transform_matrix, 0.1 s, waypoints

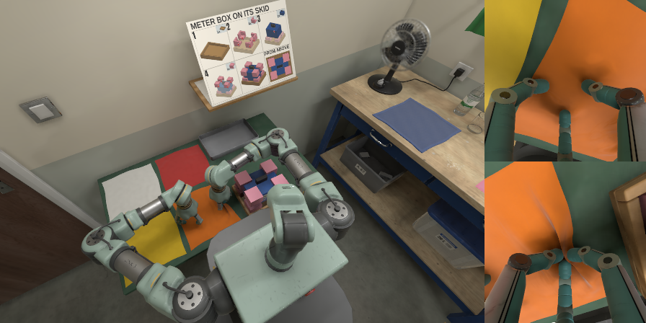R 410 -3 13, 1 1 -100, -86 -50 -1, 7, tips 0 -12 145, 11 6 144, -10 5 145. L 409 147 15, 0 0 -100, 87 -50 0, 51, tips 0 33 147, 29 -16 146, -29 -17 146. Base. Camera -52 143 993, 51 -29 -81, -49 -87 0
right matrix: 0.505 -0.863 0.006 0.410 -0.863 -0.505 0.006 -0.003 -0.002 -0.008 -1.000 0.013; gripper: 0.007; thumb: 0.000 -0.012 0.145; index: 0.011 0.006 0.144; middle: -0.010 0.005 0.145
left matrix: 0.501 0.865 0.000 0.409 0.865 -0.501 0.003 0.147 0.003 -0.002 -1.000 0.015; gripper: 0.051; thumb: 0.000 0.033 0.147; index: 0.029 -0.016 0.146; middle: -0.029 -0.017 0.146
base: 0.000 0.000 0.000

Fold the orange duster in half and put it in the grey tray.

right matrix: 0.505 -0.863 -0.003 0.410 -0.863 -0.505 -0.004 -0.003 0.002 0.005 -1.000 0.010; gripper: 0.024; thumb: 0.000 -0.020 0.148; index: 0.017 0.010 0.147; middle: -0.018 0.010 0.148
left matrix: 0.492 0.870 0.000 0.409 0.870 -0.492 -0.004 0.148 -0.003 0.002 -1.000 0.012; gripper: 0.053; thumb: 0.000 0.034 0.147; index: 0.031 -0.019 0.147; middle: -0.028 -0.016 0.146
